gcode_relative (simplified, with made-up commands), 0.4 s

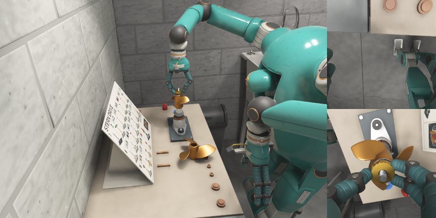R 440 -156 1004, 1 0 -100, 99 -15 1, 22, tips 0 -20 144, 12 20 146, -12 19 145. L 276 307 906, 0 0 -100, 0 -100 0, 126, tips 0 75 145, 12 -74 147, -12 -74 147. Base. Camera 535 842 1453, -2 -88 -47, -100 5 -5

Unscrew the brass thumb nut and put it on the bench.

T1 G91 G1 X0.6 Y-1.5 Z0.3 A-0.7 B0.2 C50.5 S7.5
